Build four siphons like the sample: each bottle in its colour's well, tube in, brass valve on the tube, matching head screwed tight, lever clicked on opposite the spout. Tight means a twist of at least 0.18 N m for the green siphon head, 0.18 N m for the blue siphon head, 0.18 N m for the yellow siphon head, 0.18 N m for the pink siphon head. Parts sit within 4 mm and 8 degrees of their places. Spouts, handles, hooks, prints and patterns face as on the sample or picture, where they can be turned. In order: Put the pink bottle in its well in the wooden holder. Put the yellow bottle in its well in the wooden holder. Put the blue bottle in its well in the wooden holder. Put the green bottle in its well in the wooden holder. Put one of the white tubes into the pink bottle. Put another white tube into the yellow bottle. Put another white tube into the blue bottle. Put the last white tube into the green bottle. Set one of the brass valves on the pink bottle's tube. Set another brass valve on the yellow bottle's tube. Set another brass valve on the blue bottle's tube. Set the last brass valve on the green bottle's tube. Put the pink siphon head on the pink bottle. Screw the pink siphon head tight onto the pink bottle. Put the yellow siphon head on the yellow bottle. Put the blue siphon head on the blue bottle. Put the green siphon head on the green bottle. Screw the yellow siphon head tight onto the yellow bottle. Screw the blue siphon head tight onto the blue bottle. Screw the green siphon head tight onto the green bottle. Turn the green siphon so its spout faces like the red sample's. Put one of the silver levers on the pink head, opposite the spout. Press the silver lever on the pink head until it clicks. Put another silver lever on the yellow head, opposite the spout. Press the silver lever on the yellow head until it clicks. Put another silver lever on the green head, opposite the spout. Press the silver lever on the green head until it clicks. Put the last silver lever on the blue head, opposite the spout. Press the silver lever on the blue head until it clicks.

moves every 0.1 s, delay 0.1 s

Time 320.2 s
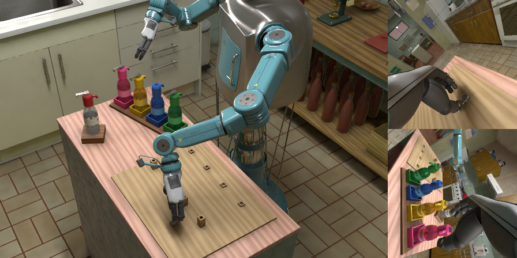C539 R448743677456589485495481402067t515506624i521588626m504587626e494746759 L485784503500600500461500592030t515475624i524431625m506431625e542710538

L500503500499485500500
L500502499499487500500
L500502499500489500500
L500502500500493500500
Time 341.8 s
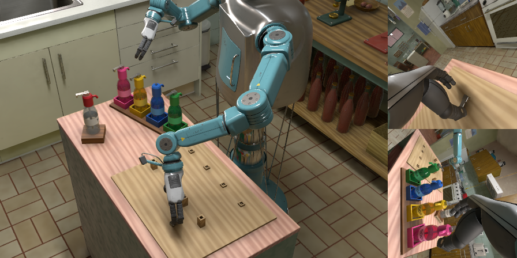C539 R448743677456589485495481402067t515506624i521588626m504587626e493746759 L485783503500600500477500597060t515491625i524416626m506416625e547709536

L501496501500518501500
L502497502500518501500e517493494
L502499503500518500500
L502500503500518500500
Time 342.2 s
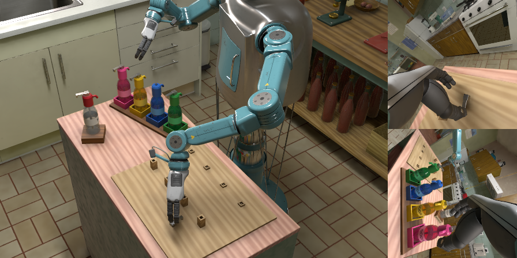C539 R448743677456589485495481402067t515506624i521588626m504587626e493746759 L485782503500600500500500600060t515491625i524416626m506416625e554706534

L501501502500518500500
L501502501500518500500
L501503501500517500500
L501504501501517500500
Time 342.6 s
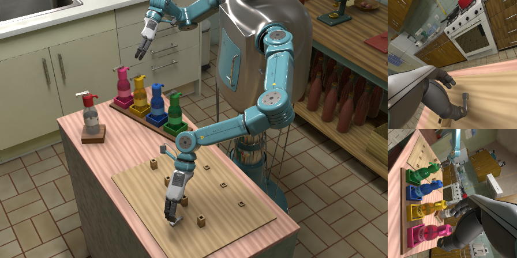C539 R448743677456589485495481402067t515506624i521588626m504587626e493746759 L486782504500600500531500595060t515491625i524416626m506416625e561705532

L501504500501517500500
L501504500500517500500
L500504500500518501500
L500504500500518501500
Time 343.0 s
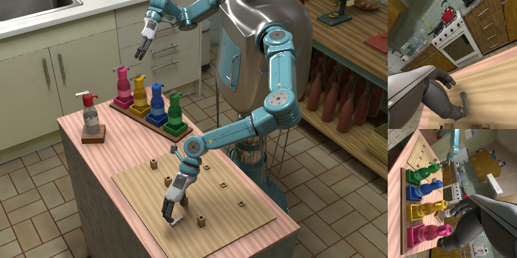C539 R448743677456589485495481402067t515506624i521588626m504587626e493746759 L486784504500600500554500584060t515491625i524416626m506416625e566705532

L500503500500517500500
L500503500500515500500
L500503500500513500500
L501503500500511500500
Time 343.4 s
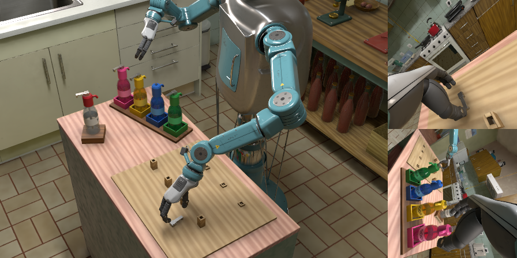C539 R448743677456589485495481402067t515506624i521588626m504587626e493746759 L486785505500600500573500568060t515491625i524416626m506416625e569705532

L500501500500507500500
hold
hold
hold
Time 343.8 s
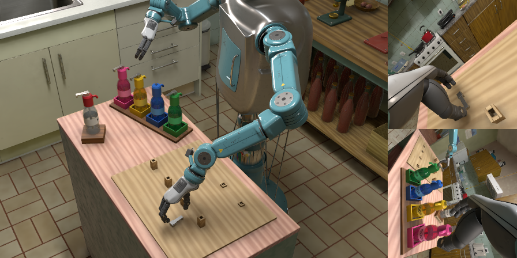C539 R448743677456589485495481402067t515506624i521588626m504587626e493746759 L486786505500600500580500560060t515491625i524416626m506416625e569705531

hold
hold
L500501501
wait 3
L500499500500495500500t500494500i500505500m500505500
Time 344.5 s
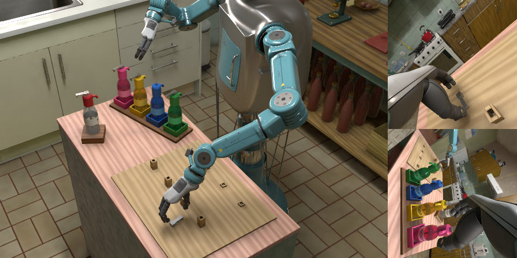C539 R448743677456589485495481402067t515506624i521588626m504587626e493746759 L486786505500600500580500560060t515491625i524416626m506416625e569705531

L500497500500490500500t500488500i500511500m500511500e497497500
L500497500501485500500t500488500i500512500m500512500
L500496500500483500500t500490500i500507500m500510500
L500496500500482500500t500497499m500501499
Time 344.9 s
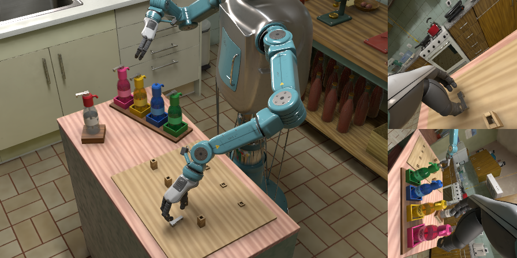C539 R448743677456589485495481402067t515506624i521588626m504587626e494746759 L486785505500600501569499572038t515480625i524427626m506427625e568704532

L499496499500482500500t500501500i500503500m500501500
L499496499500482500500t500501500i500501500
L500497499499482500500t500496499i500503499m500503500
L500497500500482500500t500498500i500501500m500502500
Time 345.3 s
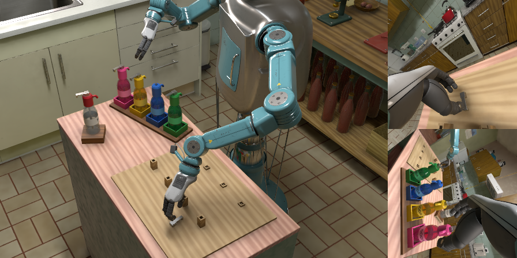C539 R448743677456589485495481402067t515506624i521588626m504587626e494746759 L486783504499600500547500588034t515479624i524430626m506429625e565705532

L499497499500483500500i500502500m500501500
L499497498500483499500t500496500i500503500m500502500
L499497498500482499500t499500500i500501500m500501500
L498498498500482500500t500499500i500499500e483499503
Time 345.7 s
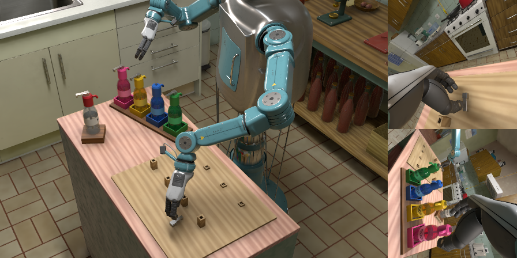C539 R448743677456589485495481402067t515506624i521588626m504587626e494746759 L486782504500600500523500597028t515475624i524433625m506431625e560706533

L498499497500481500500
L498501497500482500500
L499503498500483500500
L500504499500483500500
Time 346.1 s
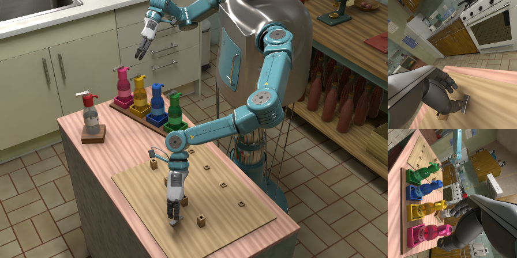C539 R448743677456589485495481402067t515506624i521588626m504587626e494746759 L485782503499600501496499600028t515475624i524431625m506432625e553706534

L500503499499483500500
L499503500500483499500
L499504500500483499500
L500504500500482500500
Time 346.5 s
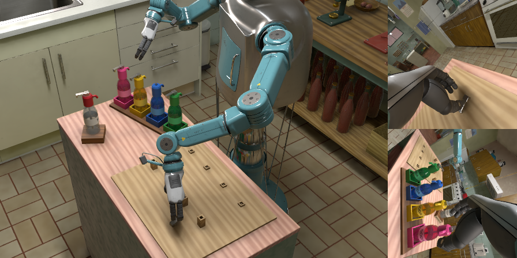C539 R448743677456589485495481402067t515506624i521588626m504587626e494746759 L485783503500600500470499596028t515475624i524431625m506432625e546709537

L500504500500482500500
L500503500500483500500
L500503500500484500500
L500503500499486500500
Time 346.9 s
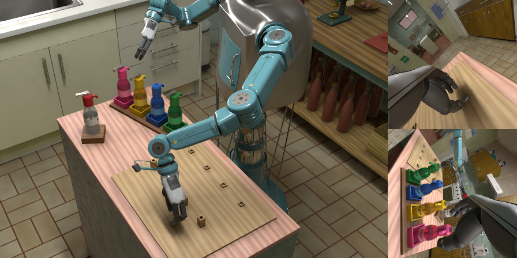C539 R448743677456589485495481402067t515506624i521588626m504587626e494746759 L485785503499600500449499586028t515475624i524431625m506432625e539711540

L500503500499489500500
L500501500500494500500
hold
hold
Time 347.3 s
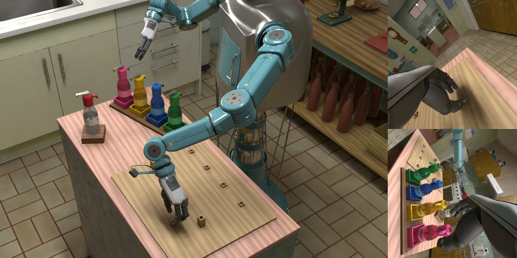C539 R448743677456589485495481402067t515506624i521588626m504587626e494746759 L485786503499600500436500577028t515475624i524431625m506432625e534713543

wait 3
L500500499
hold
L499500499
hold
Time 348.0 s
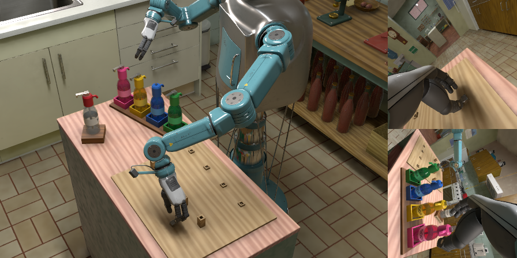C539 R448743677456589485495481402067t515506624i521588626m504587626e494746759 L485786502499600500436500577028t515475624i524431625m506432625e534713543

L500500500
L500501500
L501508500500500499500
L500515501
L500519501
